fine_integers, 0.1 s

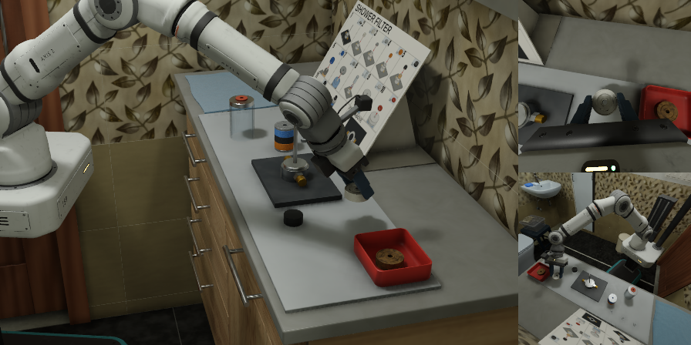R 780 -158 950, 45 29 -85, 56 -83 1, 45. Base. Camera 705 -1374 1604, -8 88 -46, 100 9 0
78038,-15780,95041,-27513,-8435,-7982,4543,0,0,0

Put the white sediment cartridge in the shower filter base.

76072,-13355,99508,-27504,-8453,-7955,3543,8,0,0
